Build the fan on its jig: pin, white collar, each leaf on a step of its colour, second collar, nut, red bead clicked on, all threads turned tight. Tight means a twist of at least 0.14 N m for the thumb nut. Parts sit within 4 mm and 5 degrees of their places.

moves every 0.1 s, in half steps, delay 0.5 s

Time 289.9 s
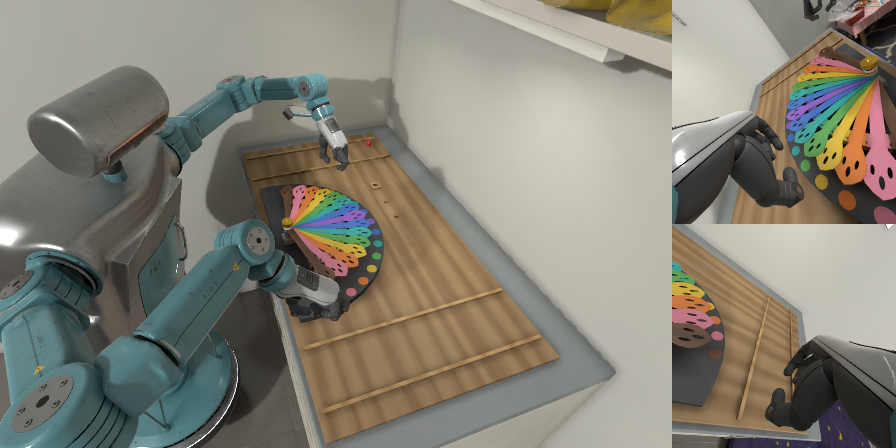C542 R492649351500600500600500493013t517527607i517567608m506543574e433603287 L500651478500600500431500572018t517476606i517430607m507457574e423620530

L532528577500462500500
L532528577503462499500
L532526577503464499500e510498497
L532526575501464498500e510498496
L532526577500462500500e516500493
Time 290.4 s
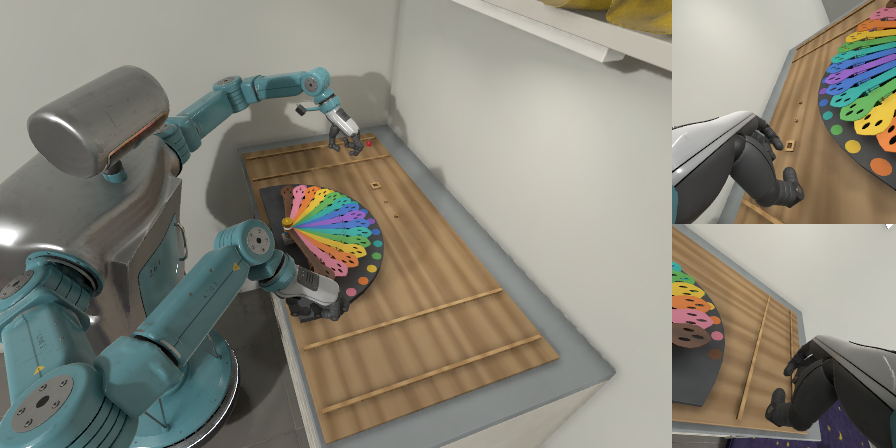C542 R492649351500600500600500493013t517527607i517567608m506543574e433603287 L508653499500600500411500545018t517476606i517430607m507457574e421622531

L532528577500462500500e523502490
L532526575501464498500e526502489
L532526577503464499500
L532526577502462501500
L533526573500464500500
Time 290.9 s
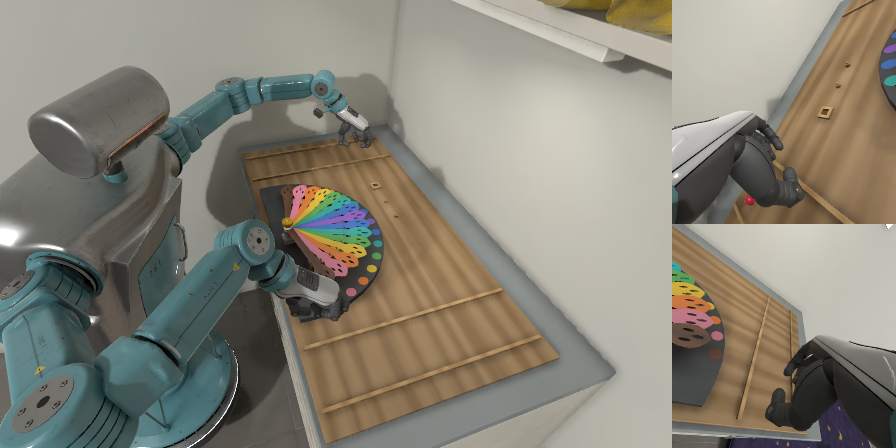C542 R492649351500600500600500493013t517527607i517567608m506543574e433603287 L518661522500600500400500509018t517476606i517430607m507457574e423622530

L528524565501468498500
L524520555503472499500
L519514540503480499500
L512508524502488501500
L506504513
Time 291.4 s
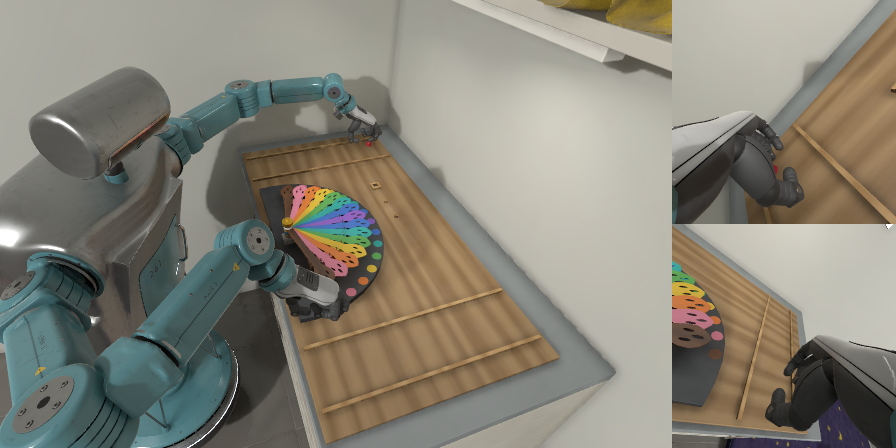C542 R492649351500600500600500493013t517527607i517567608m506543574e433604287 L526668542499600499403499475018t517476606i517430607m507457574e433623524

hold
hold
hold
hold
L500508500
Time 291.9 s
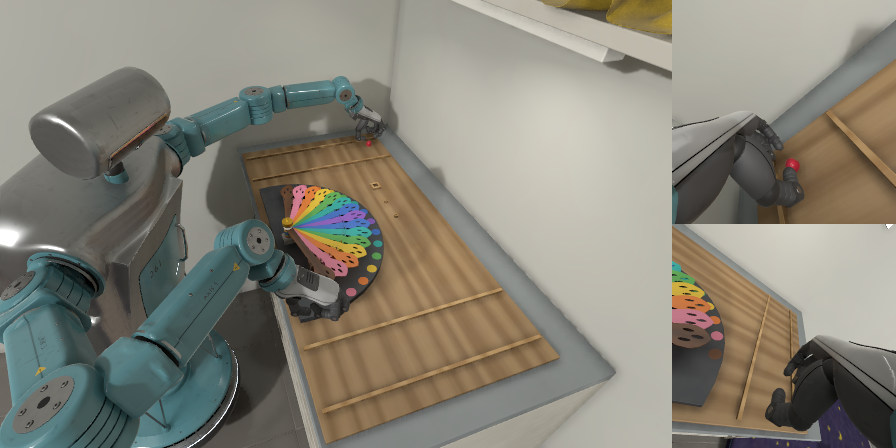C542 R492649351500600500600500493013t517527607i517567608m506543574e433604287 L531672554500600500410500457018t517476606i517430607m507457574e442625518

L499516502
L499524502
L499526502
L499522502
L502514501
L500508500
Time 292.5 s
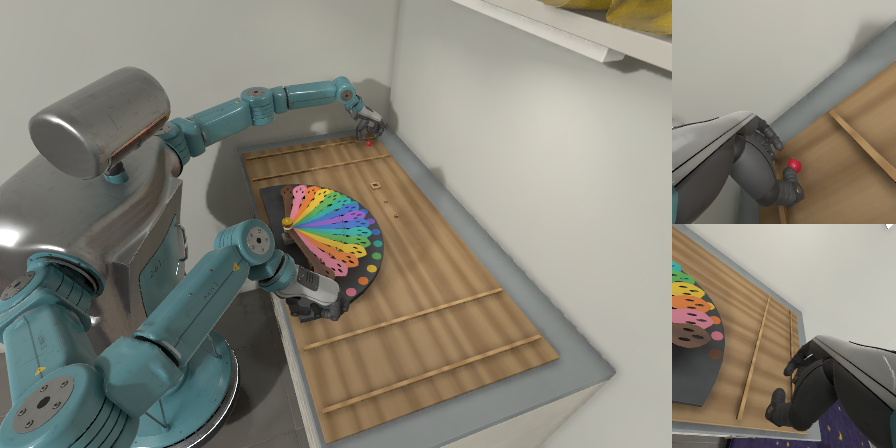C542 R492649351500600500600500493013t517527607i517567608m506543574e433604287 L531673554500600500410500457018t517477606i517430607m507457574e442625518

L500504500
hold
Lt500498500i500502500
Lt500495500i500504500
hold
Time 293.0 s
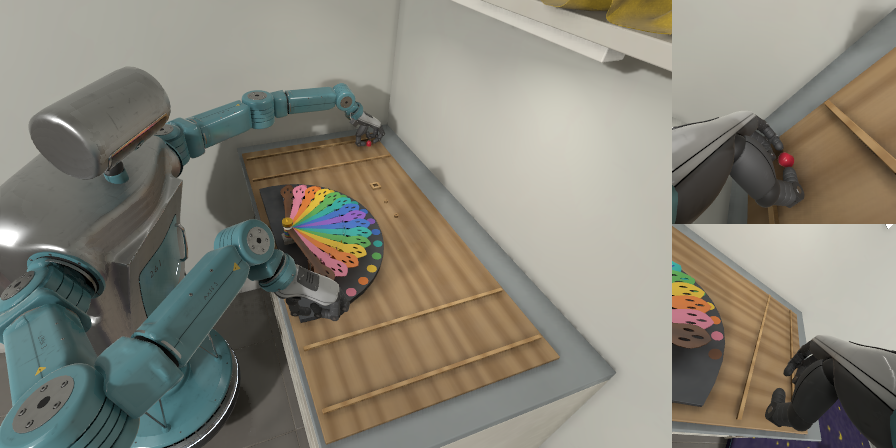C542 R492649351500600500600500493013t517527607i517567608m506543574e433604287 L531679554500600500410500457018t517477606i517430607m507457574e442628518

Lt501496500i501504500
Li501504500
Li500504500
Lt500498500i500504500
Lt500497500i500504500
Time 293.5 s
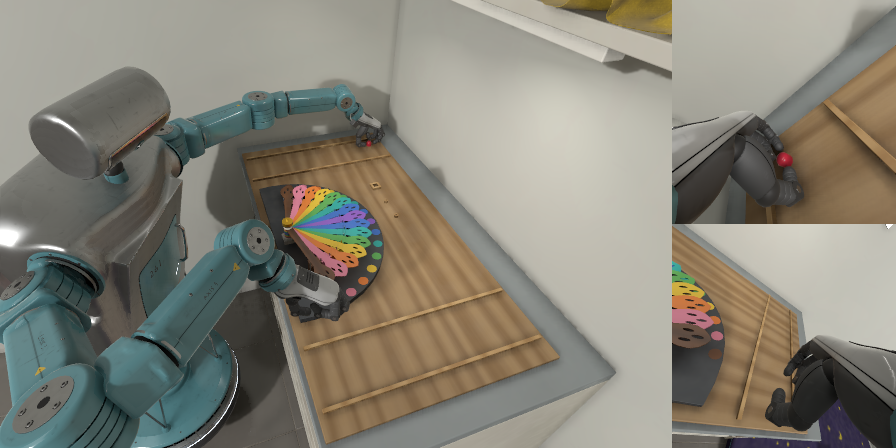C542 R492649351500600500600500493013t517527607i517567608m506543574e433604287 L531679554500600500410500457016t517475606i517432607m507457574e443628518

Lt500497500i501504500
Lt500501500i500501500
Lt500499499i500502499m500500498
Lm500500497
Lt500496499i500503499m500500497
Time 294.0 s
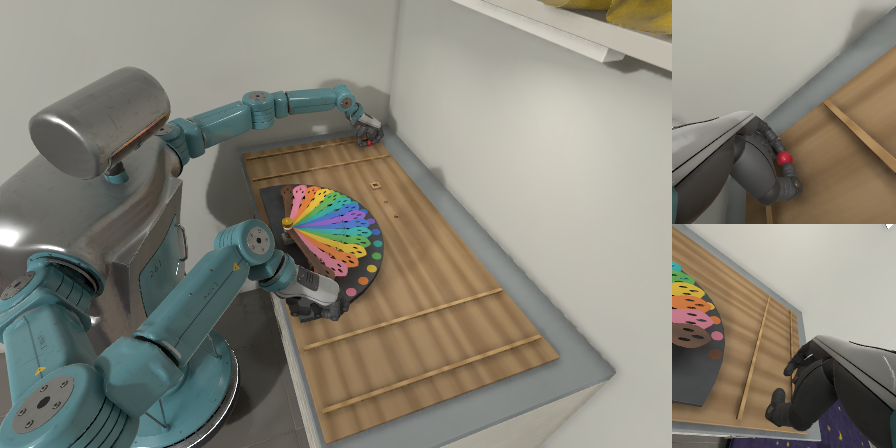C542 R492649351500600500600500493013t517527607i517567608m506543574e433604287 L531679554500600500410500457008t518470606i518438607m507457574e443628518

Lm500500497
Lm500500497
Lm500500497
Lm500500497
L500498500
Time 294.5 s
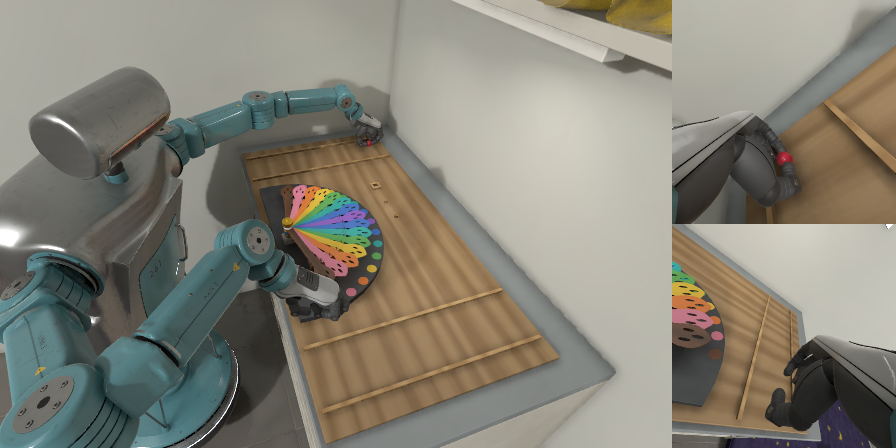C542 R492649351500600500600500493013t517527607i517567608m506543574e433604287 L531679554500600500410500457006t518469606i518440608m507457572e443628518

L500488500
L499472497
L496450490
L490436477
L477440450e452470535
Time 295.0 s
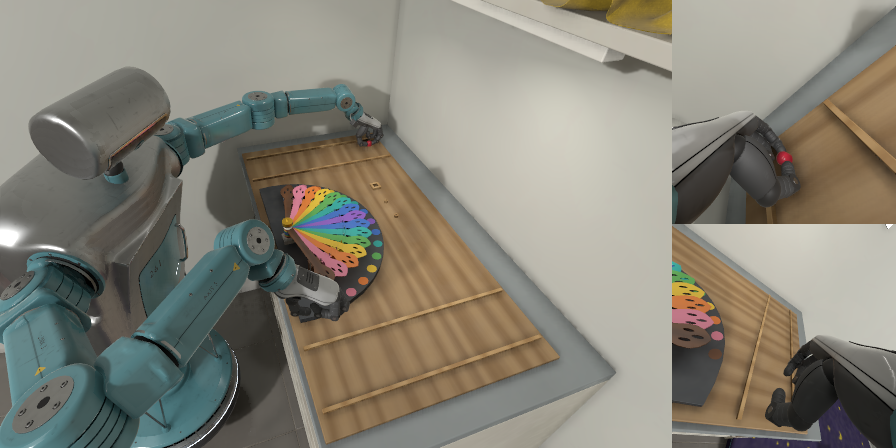C542 R492649351500600500600500493013t517527607i517567608m506543574e433604287 L531679554500600500410500457006t518468606i518440608m507457568e443628518

L463450425e436476541
L456460411e438486536
L455464407e451492526
L454468404
L453468402
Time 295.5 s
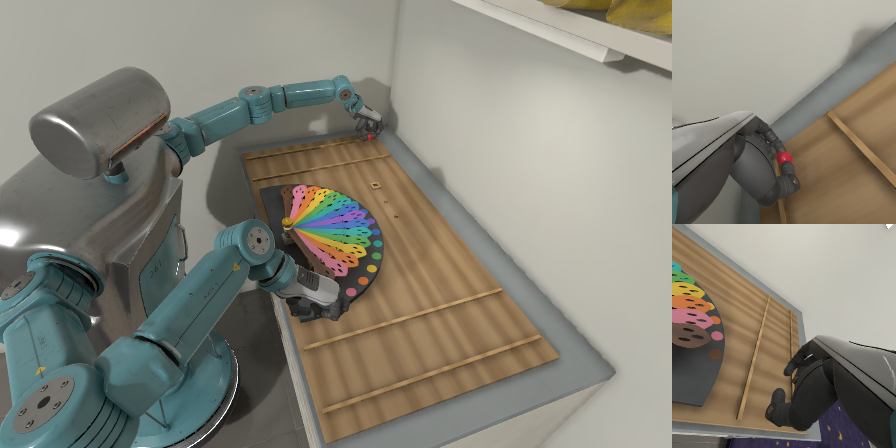C542 R492649351500600500600500493013t517527607i517567608m506543574e433604287 L530669552500600500410500457006t518468607i518439608m507457567e439624520

L454474400
L454480400497500501500
L452486399
L452492399
L453498397e510488496
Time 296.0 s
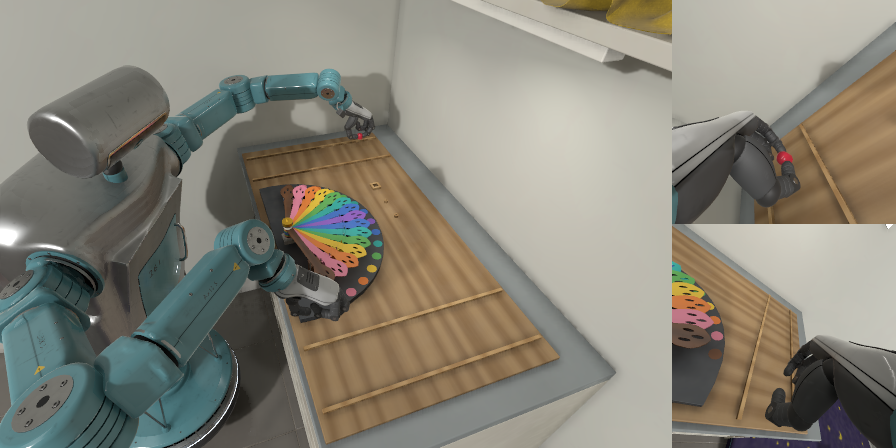C542 R492649351500600500600500493013t517527607i517567608m506543574e433603287 L518657527500600501410501457006t518468607i518439608m507457567e424620529

L453500397
L453500397
L453502397
L453502397
L452502399e553478465
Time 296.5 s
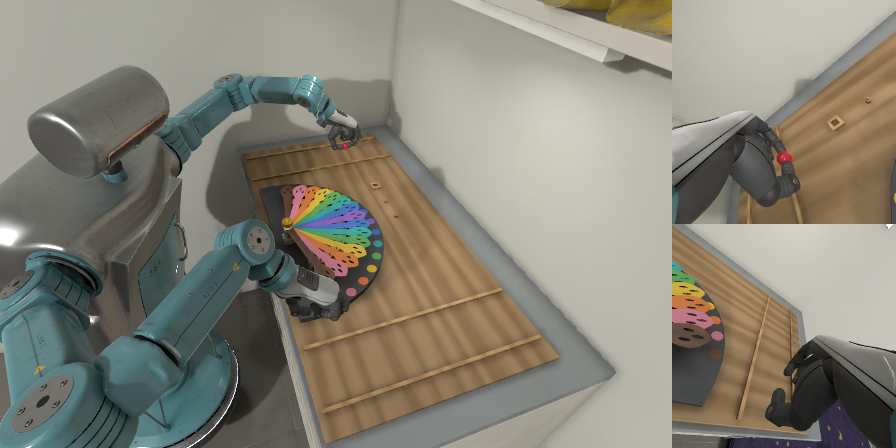C542 R492649351500600500600500493013t517527607i517567608m506543574e433603287 L505653501501600500410501456006t518468607i518439608m507457567e423619530

L452502399e558472456
L452500399e565472446
L452500399e566466436
L452502399e564454426
Re502500501 L454500400e554432414
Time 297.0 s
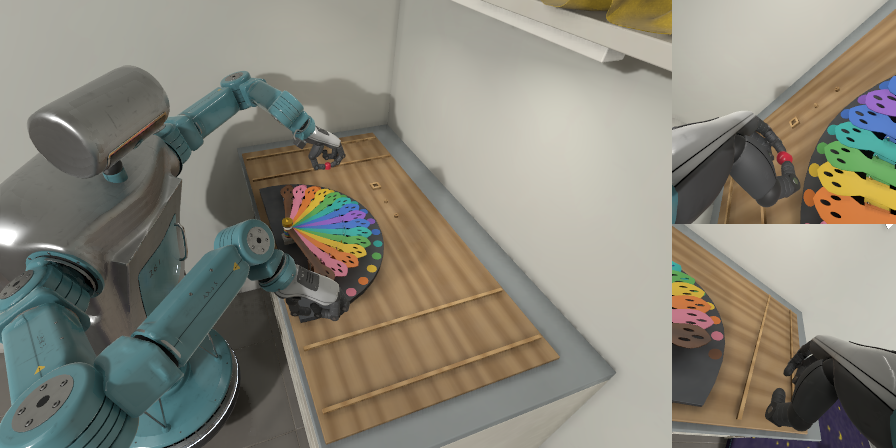C542 R492649351500600500600500493013t517527607i517567608m506543574e433603287 L492653473500600500410500457006t518468607i518439608m507457567e433615524

L456500405e540418406
L462500418e528430414
L468500434e516444422
L478500453e510464444
L486500471500500500500
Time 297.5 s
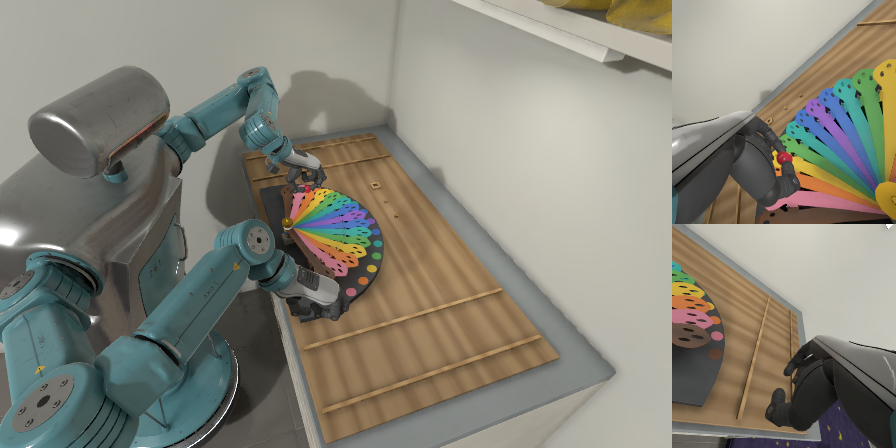C542 R492649351500600499600500493013t517527607i517567608m506543574e433603287 L480654449500600500410500457006t518468607i518439608m507457567e446607511

L493500486
hold
hold
hold
hold
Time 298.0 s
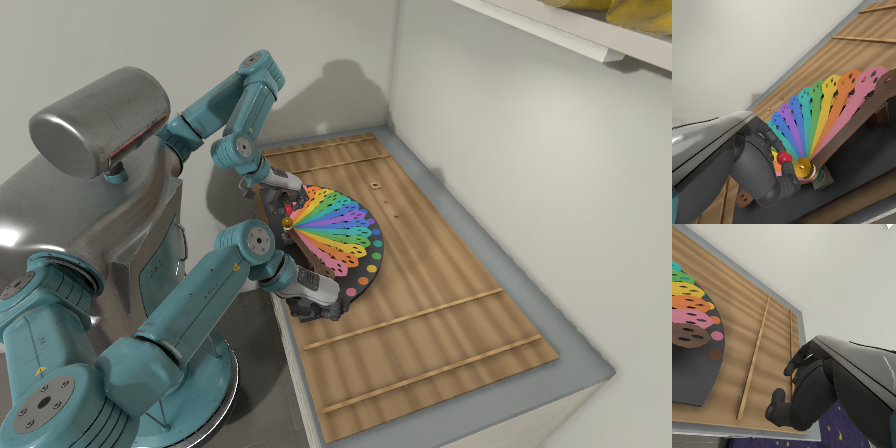C542 R492649350500600500600500493013t517527607i517567608m506543574e433604287 L470654428500600500410500456006t518468607i518439608m507457567e454590488

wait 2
L500504500
L503508499498500499500
L503510499499500497500
L502512501
L500510500499500497500
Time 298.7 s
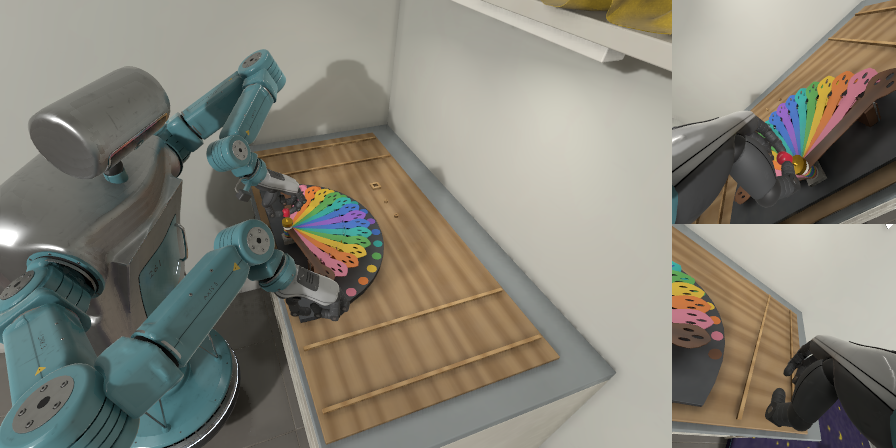C542 R492649351500600500600500493013t517527607i517567608m506543574e433604287 L470654427500600500410500457006t518468607i518439608m507457567e454590487

L500508500
hold
L500504500
L500506500
L500508500
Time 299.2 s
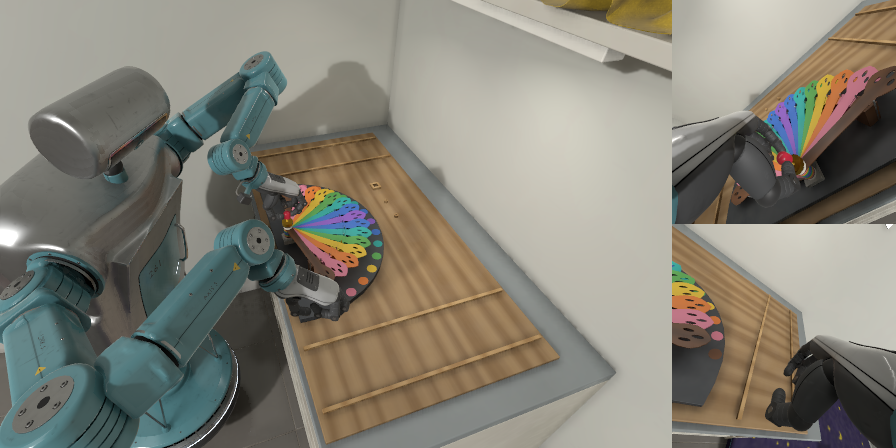C542 R492649350500600500600500493013t517527607i517567608m506543574e433604287 L470656427501600499410501456006t518468607i518439608m507457567e455591487

hold
L500502500
hold
hold
hold
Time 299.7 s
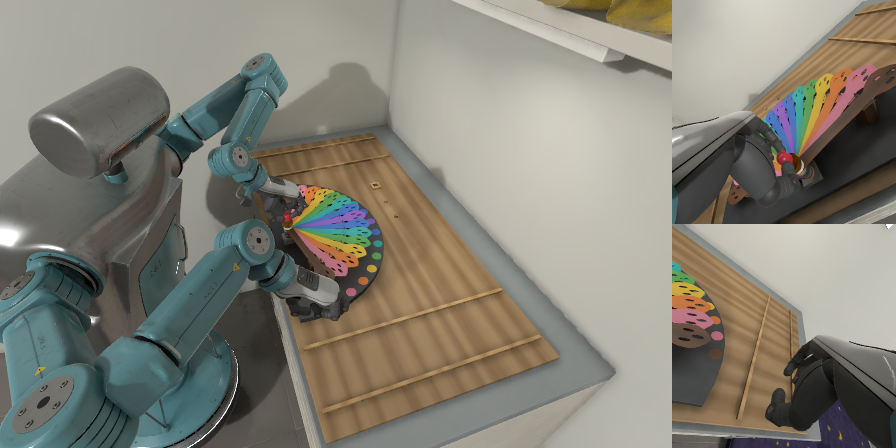C542 R492649351500600500600500493013t517527607i517567608m506543574e433604287 L470658427502600499410501456006t518468607i518439608m507457567e455592487

L500502500495500502500t501494497i501507496m500499500
L500504500491500505500
L499502502t500498499i500502499m499500500
L500500500497500501500t500501500i500499500m500501500
Lt500502500i500498500
Lt500503501i500498500
Lt500503501i500498500
